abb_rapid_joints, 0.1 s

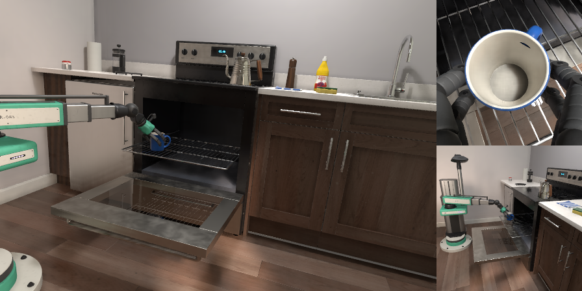R joints -67 84 101 1 -47 89, 378 766 568, 26 64 -73, 93 -38 0, 70, tips 19 -45 146, 18 42 146, -18 41 147, -18 -43 147. Torso joints 417. Camera 1174 -612 951, -29 93 -24, 95 31 8
MoveAbsJ [-66.6,83.9,100.6,1.1,-46.7,88.5], vmax, fine, tool0;
g_MoveTo 70.4;
Set_thumb [18.9,-44.6,146.2];
Set_index [18.4,41.8,146.5];
Set_middle [-18.4,41.1,146.8];
Set_ring [-18.4,-42.7,146.9];
Set_torso [416.7];

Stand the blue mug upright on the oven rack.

MoveAbsJ [-66.6,84.3,101.0,1.1,-47.1,88.6], vmax, fine, tool0;
g_MoveTo 74.3;
Set_thumb [18.9,-47.5,146.2];
Set_index [18.4,44.3,146.4];
Set_middle [-18.4,43.6,146.8];
Set_ring [-18.4,-45.1,146.8];
